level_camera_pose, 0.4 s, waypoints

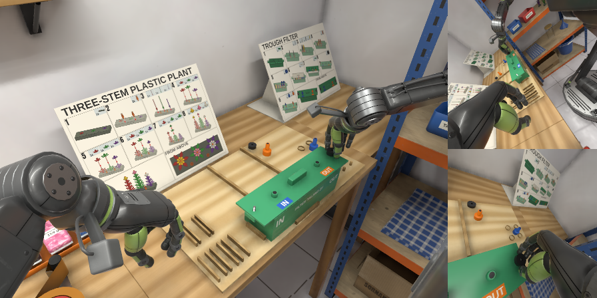R 296 504 671, 0 100 1, 14 -1 99, 18, tips 4 32 123, 23 65 126, 3 64 125, -13 60 122, -28 61 109. L -101 413 285, 1 100 0, -73 0 -68, 20, tips 15 -30 124, 24 -64 126, 6 -65 126, -10 -40 66, -21 -39 60. Base. Camera 614, 0 60 80, 100 0 0
R574626418500600501514499599018t500500500i500500500m500500500r500500500l500500500 L475603321501600500427500432020t500500500i500500500m500500500r500500500l500500500 B500500500

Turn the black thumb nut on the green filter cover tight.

R574626418500600501515499599042t510486501i498510500m501510500r500514500l499514500 Li500501500
